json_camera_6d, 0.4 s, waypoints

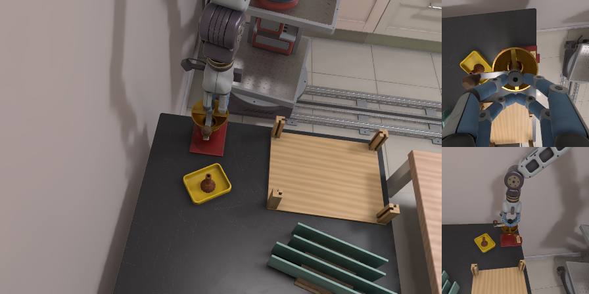R -9 -111 940, -5 52 85, 18 -83 52, 21, tips 18 -18 146, 18 19 147, -18 6 142, -18 -6 142. Base. Camera 929, 6 -52 -85
{"arm": {"position": [-0.009, -0.111, 0.940], "rotation": [-0.982, -0.182, 0.052, 0.182, -0.833, 0.522], "gripper": 0.021, "thumb": [0.018, -0.018, 0.146], "index": [0.018, 0.019, 0.147], "middle": [-0.018, 0.006, 0.142], "ring": [-0.018, -0.006, 0.142]}, "base": [0.000, 0.000, 0.000]}

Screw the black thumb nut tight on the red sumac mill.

{"arm": {"position": [-0.009, -0.112, 0.941], "rotation": [-0.988, -0.149, 0.031, 0.143, -0.840, 0.523], "gripper": 0.023, "thumb": [0.018, -0.019, 0.146], "index": [0.018, 0.020, 0.147], "middle": [-0.018, 0.007, 0.142], "ring": [-0.018, -0.007, 0.142]}, "base": [0.000, 0.000, 0.000]}
